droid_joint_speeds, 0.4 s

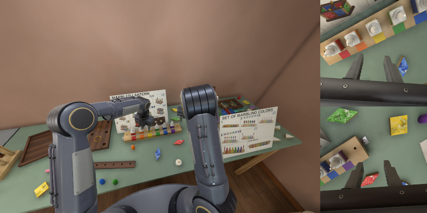R joints -29 44 -54 90 12 54 6, 507 -300 135, 0 -9 -100, -43 -90 8, 40. L joints -24 50 7 80 -26 63 12, 499 -14 137, 0 0 -100, -52 -85 0, 40. Torso joints 574. Base. Camera 55 -19 734, 72 -16 -67, -21 -98 0

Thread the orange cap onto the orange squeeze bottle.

[0.23, 0.26, -0.29, -0.06, 0.23, -0.21, 0.55, 0.64, 0.10, -0.30, -0.34, 0.76, 0.05, -0.60, 0.78, 0.64, 0.002, 0.000, 0.000, 0.000]
